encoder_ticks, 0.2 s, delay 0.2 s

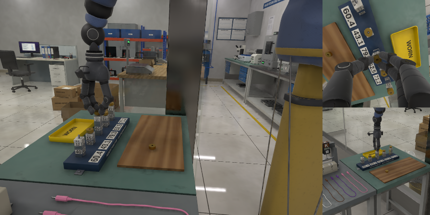R joints -30 109 -99 91 41 15 -135, -107 -982 132, 0 -1 -100, -58 -82 0, 12, tips 0 -18 176, 15 17 178, -15 16 178. Torso joints 903. Base. Camera 629 -837 373, -94 12 -31, 12 99 3
1708,3291,917,3079,2511,2224,510,12,0,-18,176,15,17,178,-15,16,178,903,0,0,2048

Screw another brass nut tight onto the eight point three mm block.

1803,3300,874,3081,2453,2245,1002,0,0,-5,171,15,6,175,-15,7,174,903,0,0,2048
